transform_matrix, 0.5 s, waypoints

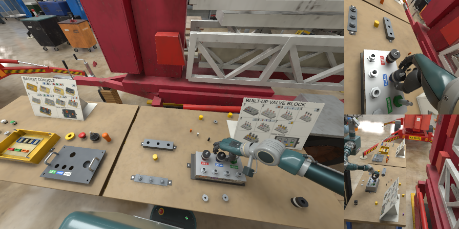R 397 -190 124, 0 0 -100, 57 82 0, 42, tips 15 18 124, 24 75 125, 6 75 125, -10 40 65, -22 39 58. Base. Camera 129 10 699, 64 13 -76, 19 -98 0
matrix: -0.823 0.568 -0.003 0.397 0.568 0.823 0.001 -0.190 0.003 -0.001 -1.000 0.124; gripper: 0.042; thumb: 0.015 0.018 0.124; index: 0.024 0.075 0.125; middle: 0.006 0.075 0.125; ring: -0.010 0.040 0.065; little: -0.022 0.039 0.058
base: 0.000 0.000 0.000

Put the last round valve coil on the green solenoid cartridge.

matrix: -0.815 0.579 -0.004 0.393 0.579 0.815 0.003 -0.202 0.005 0.000 -1.000 0.161; gripper: 0.044; thumb: 0.015 0.017 0.124; index: 0.024 0.076 0.125; middle: 0.006 0.077 0.125; little: -0.021 0.039 0.059
